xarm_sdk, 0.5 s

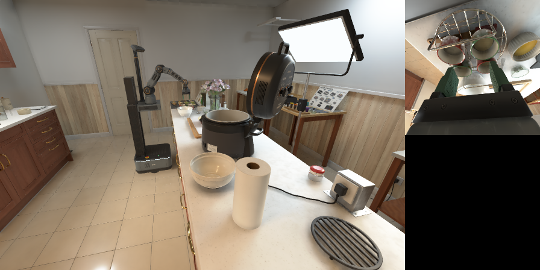R 497 -258 141, -1 -24 -97, 100 -7 1, 65. Base. Camera 204 -2320 545, 21 89 -40, 97 -24 -1
arm.set_servo_cartesian([497.5, -257.7, 141.4, 179.7, 14.1, 85.6])
arm.set_gripper_position(586)
base.move(0.0, 0.0, 0.0)

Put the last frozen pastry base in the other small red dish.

arm.set_servo_cartesian([563.1, -153.8, 128.5, 179.9, 6.6, 87.1])
